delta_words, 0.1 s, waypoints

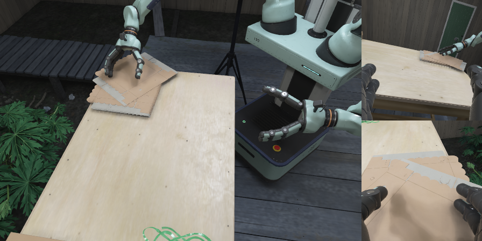R -259 720 940, -15 58 -80, -96 11 26, 120, tips 0 -72 177, 15 70 178, -15 71 178. L 293 633 611, -97 9 22, 19 -28 94, 152, tips 0 92 177, 15 -91 178, -15 -91 178. Camera 1523, 0 74 67, 100 0 0

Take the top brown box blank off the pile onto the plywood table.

R right 16 down 1 away 55 tipaway 0 open 1t500500500i500500500m500500500 L down 1
